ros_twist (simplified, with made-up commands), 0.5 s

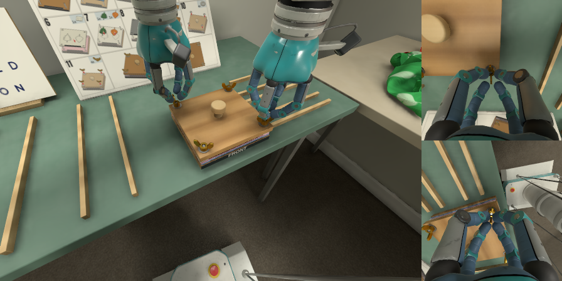R 337 -207 876, 0 -1 -100, -58 82 -1, 9, tips 0 -12 121, 11 0 121, 0 10 121, -10 0 121. L 452 -56 874, 0 -1 -100, -79 61 0, 15, tips 0 15 123, 15 0 123, 0 -14 123, -14 0 123. Base. Head -20 50. Camera 148 -26 1076, 60 -22 -77, -34 -94 0

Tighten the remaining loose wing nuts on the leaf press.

right_twist: {linear: {x: 0.001, y: 0.001, z: 0.005}, angular: {x: 0.00, y: 0.00, z: 2.17}}
right_gripper: {position: 0.020}
right_thumb: {thumb_x: 0.000, thumb_y: 0.000, thumb_z: 0.000}
right_index: {index_x: 0.000, index_y: 0.000, index_z: 0.000}
right_middle: {middle_x: 0.000, middle_y: 0.002, middle_z: 0.002}
right_ring: {ring_x: -0.002, ring_y: 0.000, ring_z: 0.001}
left_twist: {linear: {x: 0.000, y: -0.002, z: 0.005}, angular: {x: 0.00, y: 0.01, z: 2.16}}
left_gripper: {position: 0.020}
left_thumb: {thumb_x: 0.000, thumb_y: 0.000, thumb_z: 0.000}
left_index: {index_x: 0.000, index_y: 0.000, index_z: 0.000}
left_middle: {middle_x: 0.000, middle_y: 0.000, middle_z: 0.000}
left_ring: {ring_x: 0.000, ring_y: 0.000, ring_z: 0.000}
cmd_vel: {linear: {x: 0.000, y: 0.000}, angular: {z: 0.000}}
head: {pan: 0.00, tilt: 0.00}
